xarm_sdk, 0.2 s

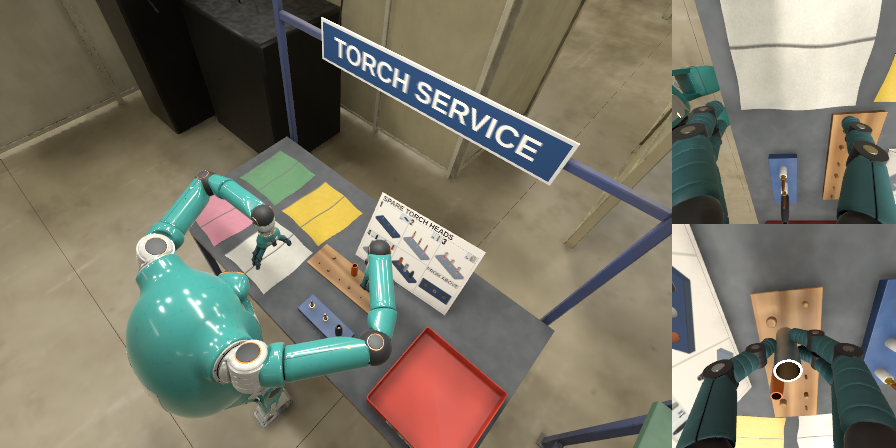R 525 -249 955, 1 0 -100, -100 1 -1, 15, tips 0 -16 145, 12 13 145, -12 20 147. L 341 94 988, -2 -1 -100, 100 -10 -1, 126, tips 0 75 145, 12 -74 147, -12 -74 147. Base. Camera 6 -566 2166, 41 41 -82, 70 -71 0
right.set_servo_cartesian([524.9, -249.2, 955.0, -179.7, -0.1, -90.5])
right.set_gripper_position(104)
right.move_thumb(0.0, -16.3, 145.0)
right.move_index(11.5, 12.8, 144.8)
right.move_middle(-11.5, 19.7, 146.8)
left.set_servo_cartesian([341.0, 94.3, 987.9, -179.2, 0.5, 84.4])
left.set_gripper_position(850)
left.move_thumb(0.0, 75.1, 145.5)
left.move_index(11.5, -74.0, 146.6)
left.move_middle(-11.5, -74.0, 146.6)
base.move(0.0, 0.0, 0.0)

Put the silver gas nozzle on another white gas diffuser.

right.set_servo_cartesian([502.3, -243.3, 967.0, -179.8, 0.0, -90.5])
right.set_gripper_position(3)
right.move_thumb(0.0, -7.7, 142.0)
right.move_index(11.5, 10.4, 144.1)
right.move_middle(-11.5, 7.6, 142.6)
left.set_servo_cartesian([340.9, 94.4, 988.2, -179.2, 0.5, 84.4])
base.move(-0.2, 0.0, 0.0)
